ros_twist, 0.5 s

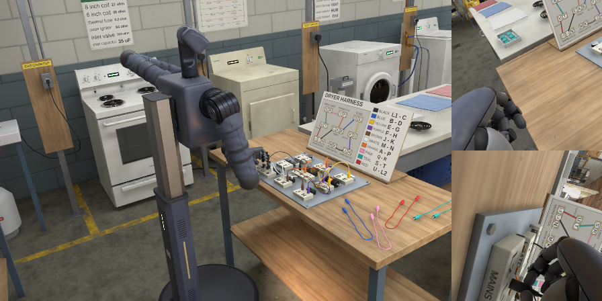R 393 -48 40, 41 -79 -46, 87 48 -5, 0, tips 17 35 106, 18 56 109, 7 45 63, -10 44 56, -23 42 51. L 319 432 271, -6 -34 -94, -99 17 0, 14, tips 17 -27 106, 17 -67 108, 6 -44 74, -10 -40 66, -22 -39 60. Base. Camera -617 -1501 865, 44 82 -38, 86 -50 -8

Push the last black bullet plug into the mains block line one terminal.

right_twist: {linear: {x: -0.001, y: -0.001, z: -0.013}, angular: {x: 0.00, y: 0.00, z: 0.00}}
right_gripper: {position: 0.000}
right_thumb: {thumb_x: 0.000, thumb_y: 0.000, thumb_z: 0.000}
right_index: {index_x: 0.000, index_y: 0.000, index_z: 0.000}
right_middle: {middle_x: 0.000, middle_y: 0.000, middle_z: 0.000}
right_ring: {ring_x: 0.000, ring_y: 0.000, ring_z: 0.000}
right_little: {little_x: 0.000, little_y: 0.000, little_z: 0.000}
left_twist: {linear: {x: 0.000, y: 0.000, z: 0.000}, angular: {x: 0.00, y: 0.00, z: 0.00}}
left_gripper: {position: 0.014}
left_thumb: {thumb_x: 0.000, thumb_y: 0.000, thumb_z: 0.000}
left_index: {index_x: 0.000, index_y: 0.000, index_z: 0.000}
left_middle: {middle_x: 0.000, middle_y: 0.000, middle_z: 0.000}
left_ring: {ring_x: 0.000, ring_y: 0.000, ring_z: 0.000}
left_little: {little_x: 0.000, little_y: 0.000, little_z: 0.000}
cmd_vel: {linear: {x: 0.000, y: 0.000}, angular: {z: 0.000}}
